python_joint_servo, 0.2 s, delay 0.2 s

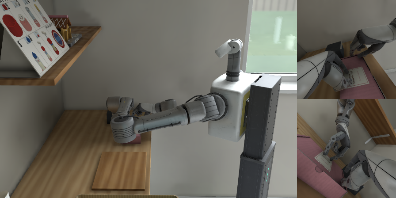R joints 39 24 -63 116 -20 -69 55, 615 43 911, 62 8 -78, 67 45 59, 10, tips 16 33 134, 16 70 136, 7 47 81, -11 44 72. L joints 60 61 -62 112 85 -48 21, 617 138 904, -22 -21 -95, -71 71 1, 7, tips 16 -34 134, 17 -67 135, 7 -47 79, -11 -44 70. Torso joints 671. Base. Camera -445 1561 1784, 50 -78 -37, -84 -54 -1
right.servo_j([0.686, 0.425, -1.106, 2.022, -0.353, -1.210, 0.960])
right.gripper.move(0.010)
right.move_thumb(0.016, 0.033, 0.134)
right.move_index(0.016, 0.070, 0.136)
right.move_middle(0.007, 0.047, 0.081)
right.move_ring(-0.011, 0.044, 0.072)
left.servo_j([1.052, 1.073, -1.080, 1.961, 1.491, -0.843, 0.363])
left.gripper.move(0.007)
left.move_thumb(0.016, -0.034, 0.134)
left.move_index(0.017, -0.067, 0.135)
left.move_middle(0.007, -0.047, 0.079)
left.move_ring(-0.011, -0.044, 0.070)
torso.move(0.671)
base.move(0.000, 0.000, 0.000)

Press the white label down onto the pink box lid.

right.servo_j([0.685, 0.424, -1.106, 2.017, -0.353, -1.207, 0.962])
right.gripper.move(0.015)
right.move_thumb(0.015, 0.028, 0.135)
right.move_middle(0.007, 0.047, 0.080)
right.move_ring(-0.011, 0.043, 0.072)
left.servo_j([1.030, 1.077, -1.090, 2.041, 1.409, -0.831, 0.458])
left.gripper.move(0.009)
left.move_thumb(0.016, -0.033, 0.134)
left.move_index(0.017, -0.069, 0.135)
left.move_ring(-0.011, -0.043, 0.069)
